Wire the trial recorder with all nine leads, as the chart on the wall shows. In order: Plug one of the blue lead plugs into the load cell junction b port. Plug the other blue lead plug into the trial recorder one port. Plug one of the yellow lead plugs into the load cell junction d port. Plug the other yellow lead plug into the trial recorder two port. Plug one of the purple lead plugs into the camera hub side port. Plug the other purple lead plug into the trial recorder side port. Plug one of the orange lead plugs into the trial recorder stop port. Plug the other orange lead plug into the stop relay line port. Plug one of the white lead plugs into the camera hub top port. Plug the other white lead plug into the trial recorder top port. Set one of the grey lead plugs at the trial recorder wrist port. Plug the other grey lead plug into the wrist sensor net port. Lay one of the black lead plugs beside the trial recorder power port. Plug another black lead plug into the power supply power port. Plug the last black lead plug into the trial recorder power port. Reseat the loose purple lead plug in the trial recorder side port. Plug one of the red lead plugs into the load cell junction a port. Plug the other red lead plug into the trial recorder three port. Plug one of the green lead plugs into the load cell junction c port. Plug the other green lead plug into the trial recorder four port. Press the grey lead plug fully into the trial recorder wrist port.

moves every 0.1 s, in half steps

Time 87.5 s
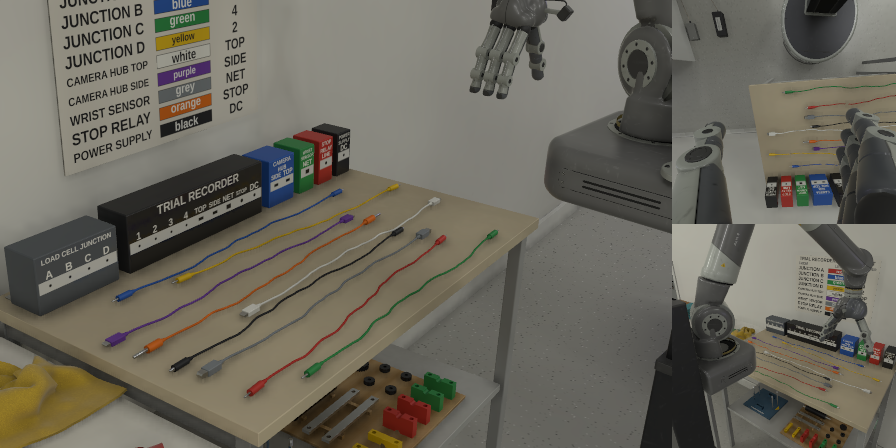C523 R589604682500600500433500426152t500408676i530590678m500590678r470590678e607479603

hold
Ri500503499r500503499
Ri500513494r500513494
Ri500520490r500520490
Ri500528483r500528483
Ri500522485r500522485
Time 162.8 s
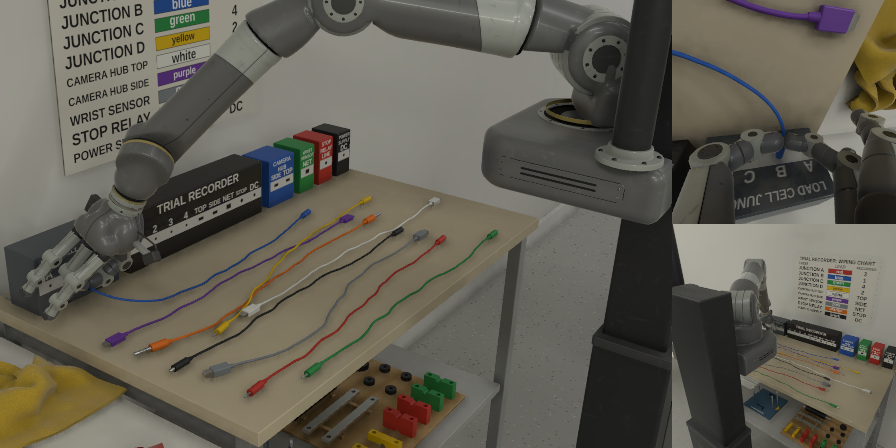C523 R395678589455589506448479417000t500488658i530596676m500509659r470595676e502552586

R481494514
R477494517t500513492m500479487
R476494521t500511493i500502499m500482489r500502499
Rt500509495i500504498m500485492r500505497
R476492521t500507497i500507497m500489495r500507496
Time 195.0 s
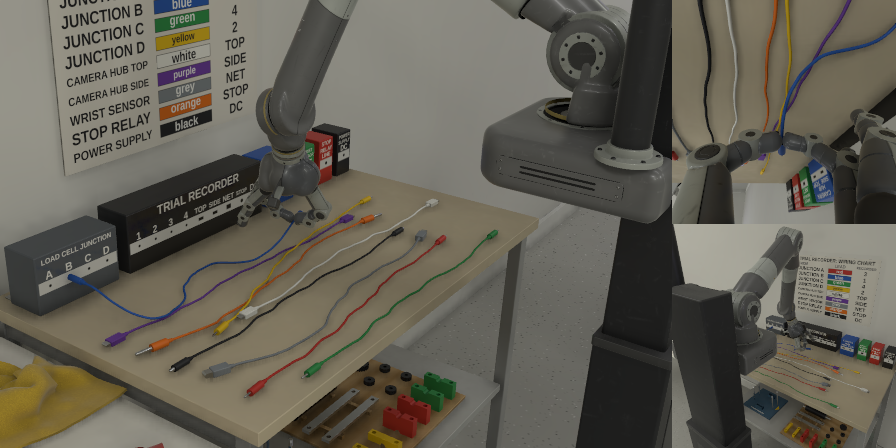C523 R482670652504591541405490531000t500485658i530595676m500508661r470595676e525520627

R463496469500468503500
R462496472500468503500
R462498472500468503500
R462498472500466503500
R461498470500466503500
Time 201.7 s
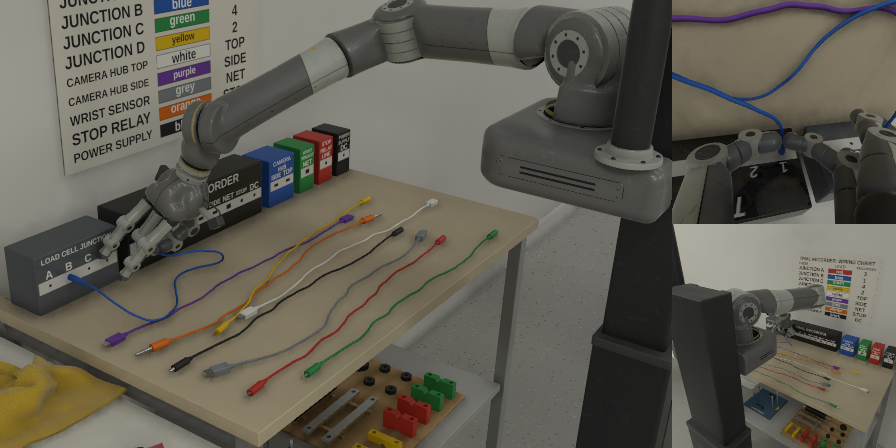C523 R419676623459591510442482421000t500485658i530595677m500509661r470595676e531577656

hold
hold
hold
R497500503500502500500e472432480
R495500504500504500500e472432477
R494494502t500508495m500487491e489478491
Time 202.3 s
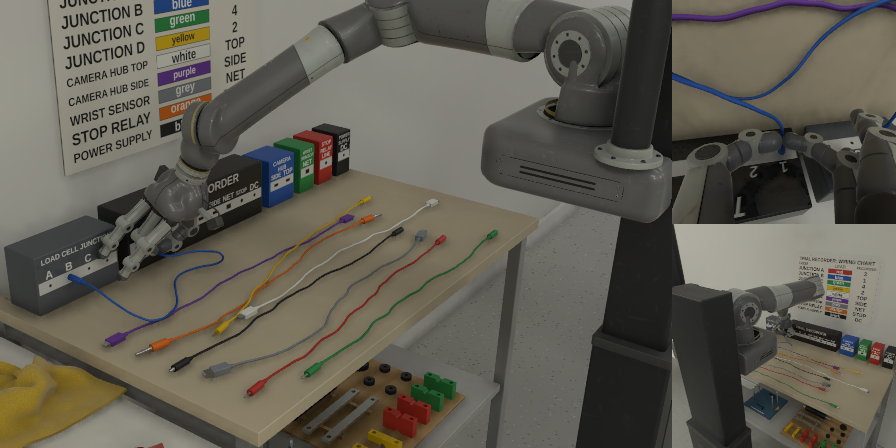C523 R419676623459591510441482421000t500485658i530595677m500508661r470595676e527568653

Rt500509495m500485490
hold
hold
hold
Rt500508496m500487492
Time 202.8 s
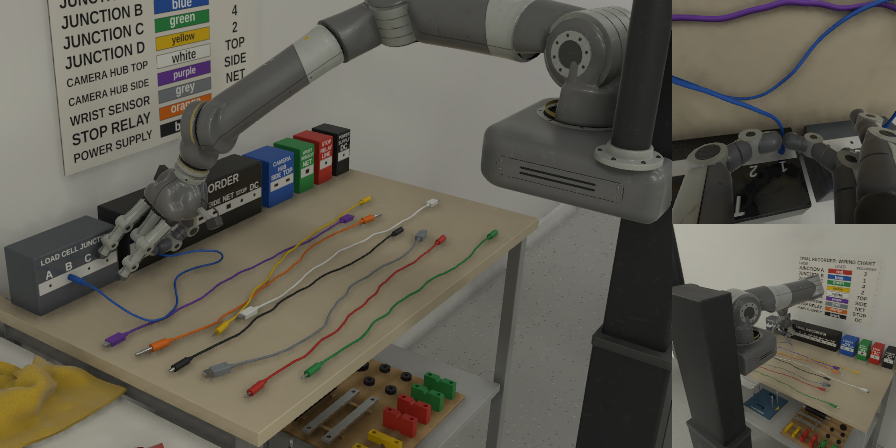C523 R419676623459591510441482421000t500485658i530595677m500508661r470595676e527569653

Rt500503498m500494497
Rt500499500m500501500
Rt500498500m500502500
Rt500496500m500504500
Rt500495500m500505500
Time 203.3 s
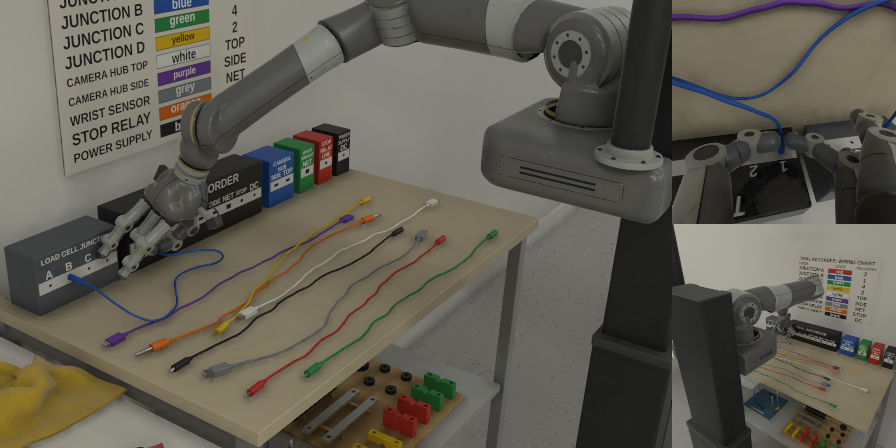C523 R419676623459591510441482421004t500483658i530595677m500511661r470595676e527569653

Rt500493500i500512493m500508499r500513493
Rt500494500i500517491m500506499r500516491
Rt500497500i500520488r500528482
Rt500502500i500516489m500501500
Ri500513490r500520484
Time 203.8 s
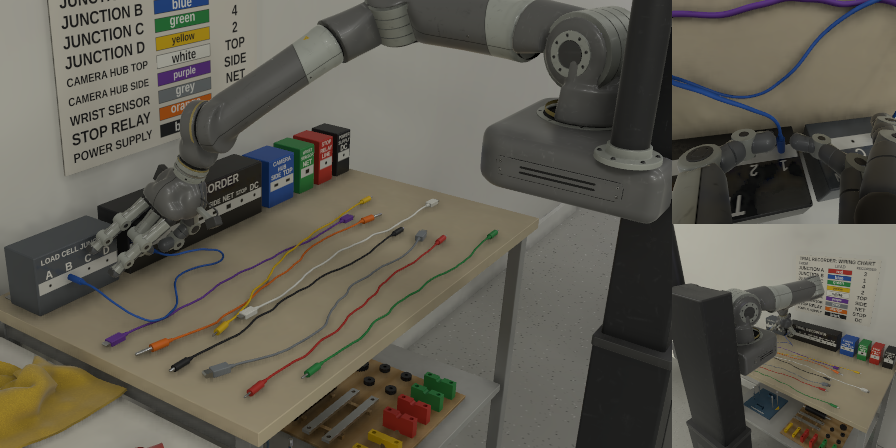C523 R419676623459591510441482421015t500479657i530617663m500517660r470622659e527569653

Ri500509493r500507494
Rr500501499
Ri500502498
hold
Rr500499501
R506492498i500503497
